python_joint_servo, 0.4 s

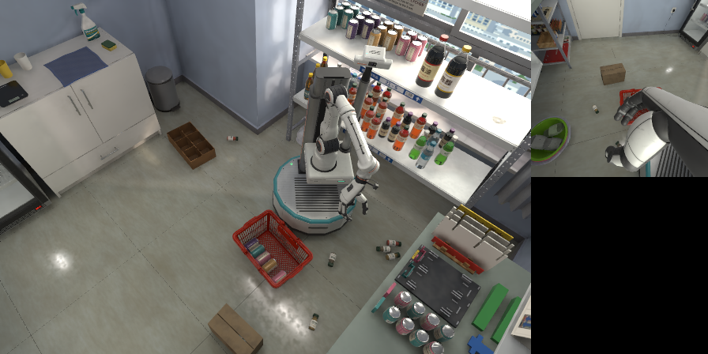R joints -19 -10 121 -43 64 104, 544 103 774, 33 39 -86, 20 -92 -34, 60, tips 21 26 176, 34 107 178, 9 107 177, -14 57 94, -30 56 85. Torso joints 201. Base. Camera 1439 -386 2333, -59 0 -81, 0 100 1
arm.servo_j([-0.336, -0.180, 2.114, -0.752, 1.112, 1.811])
arm.gripper.move(0.060)
arm.move_thumb(0.021, 0.026, 0.176)
arm.move_index(0.034, 0.107, 0.178)
arm.move_middle(0.009, 0.107, 0.177)
arm.move_ring(-0.014, 0.057, 0.094)
arm.move_little(-0.030, 0.056, 0.085)
torso.move(0.201)
base.move(0.000, 0.000, 0.000)

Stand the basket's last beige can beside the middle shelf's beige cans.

arm.servo_j([-0.337, -0.181, 2.116, -0.755, 1.111, 1.816])
base.move(0.040, 0.026, -0.075)
